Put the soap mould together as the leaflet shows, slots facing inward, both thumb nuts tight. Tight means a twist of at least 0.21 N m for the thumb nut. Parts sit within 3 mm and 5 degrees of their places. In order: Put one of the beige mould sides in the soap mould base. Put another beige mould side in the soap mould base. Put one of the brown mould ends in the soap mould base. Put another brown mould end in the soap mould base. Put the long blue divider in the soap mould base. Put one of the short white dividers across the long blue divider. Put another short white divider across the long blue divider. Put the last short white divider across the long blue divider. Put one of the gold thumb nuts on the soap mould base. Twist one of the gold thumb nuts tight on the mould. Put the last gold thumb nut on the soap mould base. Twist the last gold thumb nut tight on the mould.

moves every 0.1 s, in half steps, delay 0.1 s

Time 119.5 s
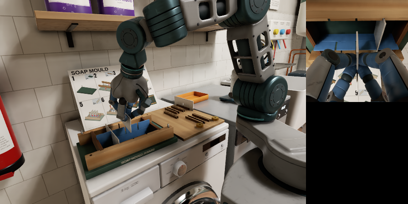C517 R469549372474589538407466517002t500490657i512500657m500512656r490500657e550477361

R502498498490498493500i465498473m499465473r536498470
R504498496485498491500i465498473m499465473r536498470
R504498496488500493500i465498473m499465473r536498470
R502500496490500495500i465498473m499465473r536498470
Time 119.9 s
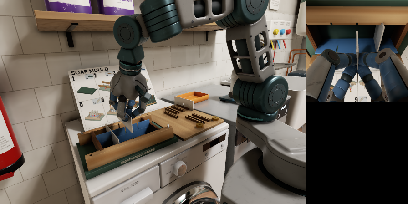C517 R470549371480593529405474519002t500490657i512500657m500512657r490500657e550477363

R500500498i465498473m499465473r536498470
Ri465498473m499465473r536498470
Ri465498473m499465473r537498470
Ri465498473m499465473r537498470
Ri465498473m499465473r537498470
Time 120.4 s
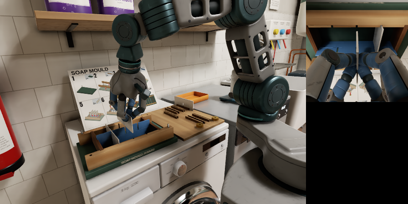C517 R470549371481594527405475519002t500490657i512500657m500512657r490500657e550477363

R500504500i465498473m499465473r537498470
R500510500i465498473m499465473r537498470
R500514500i465498473m499465473r537498470
R502518498i465498473m499465473r537498470e498510494
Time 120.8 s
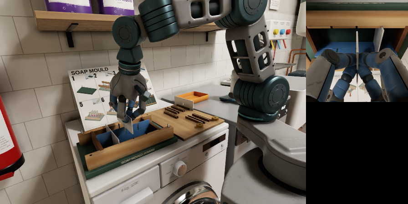C517 R470551371481594527405475519002t500490657i512500657m500512657r490500657e550477363

R502520498i465498473m499465473r537498470
R502520500i465498472m499465473r537498469
R498516500i465498472m499465473r537498469
R500510500i465498472m499465473r537498469
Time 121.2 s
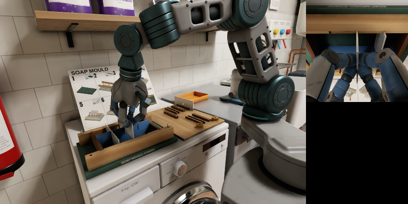C517 R470555370481594527405475519002t500490657i512500657m500512657r490500657e550479362

R500504500i465498473m499465473r537498469
Ri465498473m499465473r537498469
Ri465498473m499465473r537498469
Ri465498473m499465473r537498469
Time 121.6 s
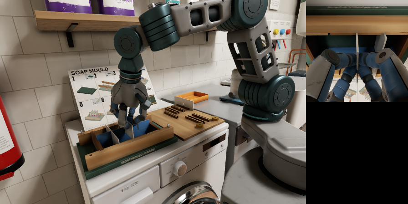C517 R470556370481594527405475519002t500490657i512500657m500512657r490500657e550479362

R500500500i465498473m499465473r537498469
R500502502i465498473m499465473r537498469
R500504502i465498473m499465473r537498469
R500508500i465498473m499465473r537498469
R502510500i465498473m499465473r537498469
R502512500i465497473m499465473r537498469
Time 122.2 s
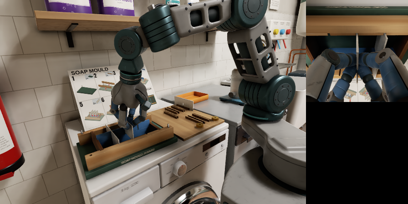C517 R470557370481594527405475519002t500490657i512500657m500512657r490500657e550479362

R500512500i465497473m499465473r537498469
Ri465497473m499465473r537498469
Ri465497473m499465473r537498469
Ri465497473m499465473r537498469
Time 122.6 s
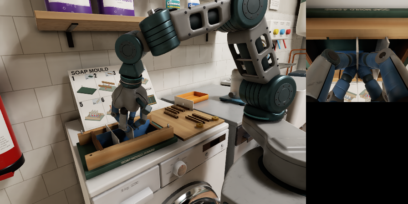C517 R470559370481594527405475519002t500490657i512500657m500512657r490500657e549480362

Ri465497473m499465474r537498469
R500502500i465497473m499465474r537497469
R500510500i465497473m499465474r537497469
R500520500i465497473m499465474r537497469
R500524500i465497473m499465474r537497469
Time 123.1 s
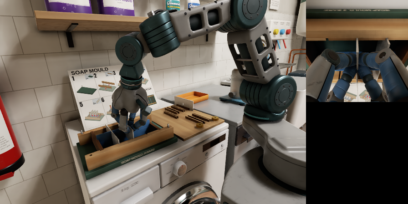C517 R470560370481594527405475519002t500490657i512500657m500512657r490500657e549480362

R502524500i465497473m499465474r537497469
R502516500i465497473m499465474r537497469
Ri465497473m499465474r537497469
R500502500i465497473m499465474r537497469
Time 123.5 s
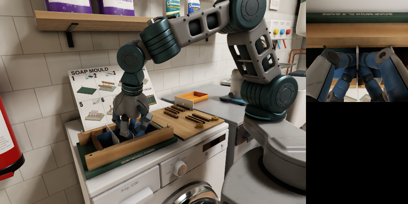C517 R470564371481594527405475520002t500490657i511500657m500512657r490500657e549481362

Ri465497473m499465474r537497469
Rt500519488i472498481m499473481r530498478
Rt500507497i490499495m500490495r511499494
Rt500499500i501500500m500501500r499500500
Rt500497500i503500500m500503500r497500500
Rt500495499i505500499m500505499r495500499
Rt500488500i511500500m500511500r489500500
Rt500487500i512500500m500512500r487500500
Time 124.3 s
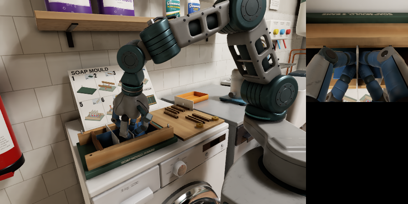C517 R470564370481594527405475519011t500485657i516500657m500516657r486500657e549481362

Rt500492501i507500501m500507501r492500501
Rt500499500i502500500m500501500r497500500
Ri499500500r501500500
R500498500
